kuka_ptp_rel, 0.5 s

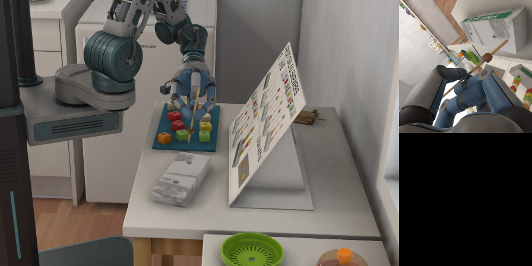R joints 70 -96 23 144 69 48 0, 261 -344 154, -34 -85 -40, 94 -32 -11, 0, tips 0 -9 158, -14 0 131, 0 10 158, 23 0 97. Torso joints 544. Base. Camera -301 -1711 810, 35 83 -43, 92 -38 2

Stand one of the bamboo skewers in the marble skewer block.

PTP_REL {A1 13.16, A2 3.23, A3 23.40, A4 -4.34, A5 9.93, A6 -13.30, A7 10.67}
GRIP(0.0)
